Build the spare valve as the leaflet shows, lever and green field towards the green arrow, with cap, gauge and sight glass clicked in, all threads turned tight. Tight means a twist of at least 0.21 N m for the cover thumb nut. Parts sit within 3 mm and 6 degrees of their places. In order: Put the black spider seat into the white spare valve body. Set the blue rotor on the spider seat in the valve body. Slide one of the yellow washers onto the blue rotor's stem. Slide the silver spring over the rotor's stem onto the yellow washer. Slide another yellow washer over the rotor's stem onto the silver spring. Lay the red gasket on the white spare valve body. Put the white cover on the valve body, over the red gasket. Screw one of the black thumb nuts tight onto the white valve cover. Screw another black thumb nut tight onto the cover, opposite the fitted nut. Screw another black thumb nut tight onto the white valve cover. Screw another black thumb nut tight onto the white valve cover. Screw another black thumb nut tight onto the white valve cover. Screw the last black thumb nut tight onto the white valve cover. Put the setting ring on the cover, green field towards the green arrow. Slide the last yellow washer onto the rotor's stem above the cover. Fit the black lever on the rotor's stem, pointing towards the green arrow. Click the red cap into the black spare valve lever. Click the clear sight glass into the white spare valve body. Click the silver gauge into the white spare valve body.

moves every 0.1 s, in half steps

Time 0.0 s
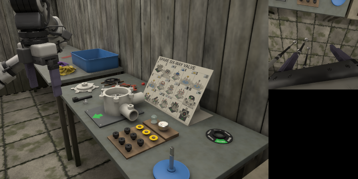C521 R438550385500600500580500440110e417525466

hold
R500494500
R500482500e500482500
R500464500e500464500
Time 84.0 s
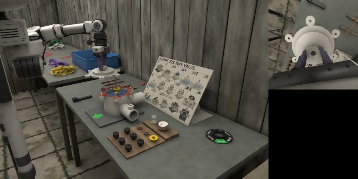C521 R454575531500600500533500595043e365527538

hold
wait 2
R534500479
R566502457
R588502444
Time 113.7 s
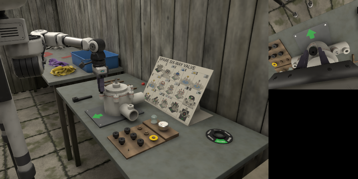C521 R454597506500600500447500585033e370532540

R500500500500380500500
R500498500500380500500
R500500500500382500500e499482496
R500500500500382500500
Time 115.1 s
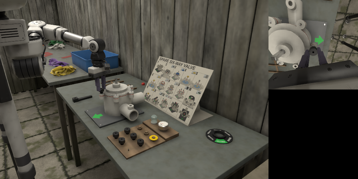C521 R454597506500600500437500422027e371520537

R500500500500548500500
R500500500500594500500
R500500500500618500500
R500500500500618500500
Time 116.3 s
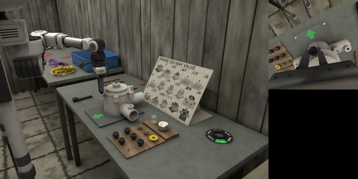C521 R454597506500600500473500596027e370533540

R500498500500620500500
R500498500500620500500
R500498500500620500500
R500498500500618500500e503526503
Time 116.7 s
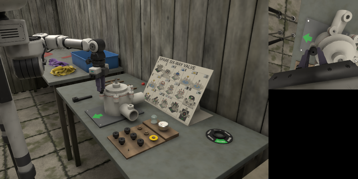C521 R454597506500600500544500590027e370537541

R500498500500618500500
R500498500500620500500
R500498500500620500500
R500498500500620500500
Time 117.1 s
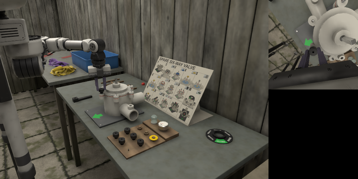C521 R454597506500600500599500517027e371541541

R500498500500618500500
R500498500500618500500
R500498500500620500500
R500498500500620500500e504520501
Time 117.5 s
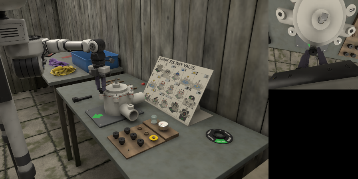C521 R454597506500600500585500447027e371543541

R500498500500618500500
R500498500500618500510
R500498500500620500507
R500498500500604500500
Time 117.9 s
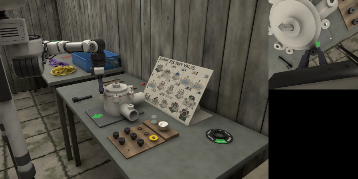C521 R454597506500600500507500400028e371547541

R500498500500526500500
R500500500500440500500
R500500500500392500500
R498500501500382500500e496490499
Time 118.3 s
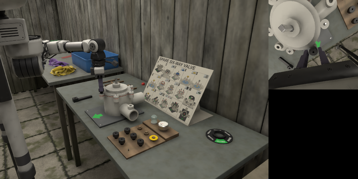C521 R454597506500600500515500401034e371545541

R499500498500382500500
R500500500500382500500
R500500500500380500500e500492500
R500500500500380500500
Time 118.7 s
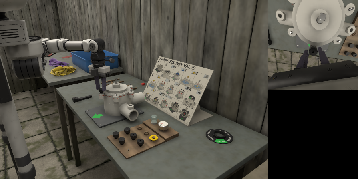C521 R454597506500600501583500445034e371543541

R500500500499382498500
R500500500499382498500
R500500500500380500500
R500500500500380500500
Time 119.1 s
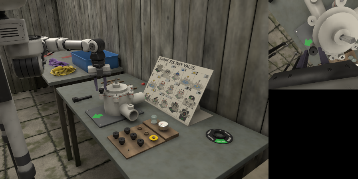C521 R454597506500600500594500535034e371540541

R500500500500382500500
R500500500500382500500
R500500500500380500500
R500500500499380498500e497488497
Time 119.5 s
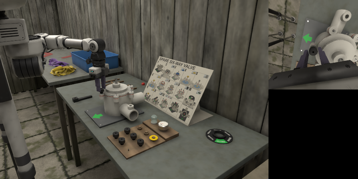C521 R454597506500600501537500593034e371536541

R500500500499382498500
R500500500500382500500
R500500500500382500500
R500500500500380500500
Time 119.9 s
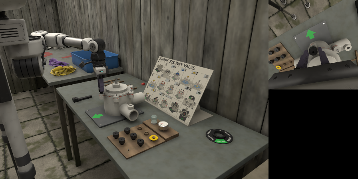C521 R454597506500600500456500590034e371532540

R500500500500380500500
R500500500500380500500e499486498
R500500500500382500500
R500500500499382498500
